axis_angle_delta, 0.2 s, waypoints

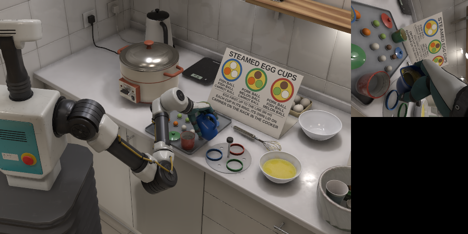R 429 -507 99, -13 -47 -87, 94 -33 4, 64, tips 18 5 126, 22 82 126, 4 85 126, -13 79 122, -27 88 110. Base. Camera -1059 -636 1236, 80 13 -59, 17 -99 0

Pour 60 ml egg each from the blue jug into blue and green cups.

position: -2.9 0.5 -0.9; rotation: 0.41 0.51 -0.75 0.8; gripper: 4.9; thumb: -0.1 3.9 -0.6; index: -0.1 -2.3 -0.4; middle: 0.0 -1.3 -0.2; ring: 0.0 -0.5 -0.1; little: 0.0 0.1 0.0
base: 0.0 0.0 0.0
